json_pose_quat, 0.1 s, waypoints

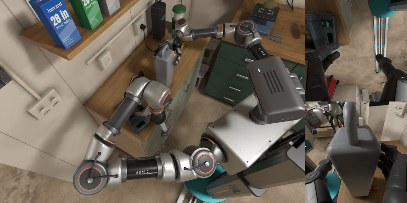R 570 32 1106, -44 86 -25, 89 46 0, 98, tips 0 -60 145, 23 56 147, 0 56 147, -23 56 147. L 299 300 1055, -1 10 -99, -99 -12 0, 82, tips 0 55 146, 23 -45 147, 0 -45 147, -23 -103 129. Base. Camera 30 458 1761, 46 -27 -85, -57 -82 -5
{"right": {"position": [0.570, 0.032, 1.106], "rotation": [0.525, -0.410, -0.674, -0.319], "gripper": 0.098, "thumb": [0.000, -0.060, 0.145], "index": [0.023, 0.056, 0.147], "middle": [0.000, 0.056, 0.147], "ring": [-0.023, 0.056, 0.147]}, "left": {"position": [0.299, 0.300, 1.055], "rotation": [0.035, -0.749, 0.661, 0.037], "gripper": 0.082, "thumb": [0.000, 0.055, 0.146], "index": [0.023, -0.045, 0.147], "middle": [0.000, -0.045, 0.147], "ring": [-0.023, -0.103, 0.129]}, "base": [0.000, 0.000, 0.000]}

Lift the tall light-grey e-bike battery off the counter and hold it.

{"right": {"position": [0.570, 0.031, 1.106], "rotation": [0.523, -0.408, -0.677, -0.317], "gripper": 0.086, "thumb": [0.000, -0.046, 0.146], "index": [0.023, 0.049, 0.147], "middle": [0.000, 0.049, 0.147], "ring": [-0.023, 0.049, 0.147]}, "left": {"position": [0.299, 0.300, 1.056], "rotation": [0.031, -0.751, 0.658, 0.033], "gripper": 0.058, "thumb": [0.000, 0.043, 0.145], "index": [0.023, -0.030, 0.147], "middle": [0.000, -0.030, 0.147], "ring": [-0.023, -0.102, 0.129]}}
